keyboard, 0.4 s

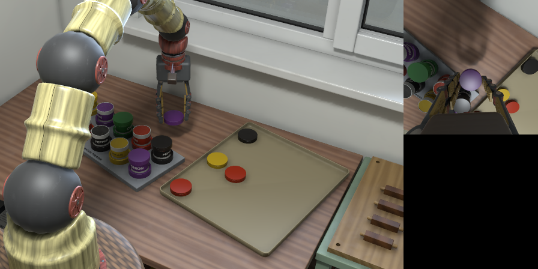R -58 1015 1436, 0 100 -1, 100 0 4, 57. Base. Camera 1117, 1 60 80, 100 -2 0

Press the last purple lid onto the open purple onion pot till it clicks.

> a93 r13 w32 q1 x9
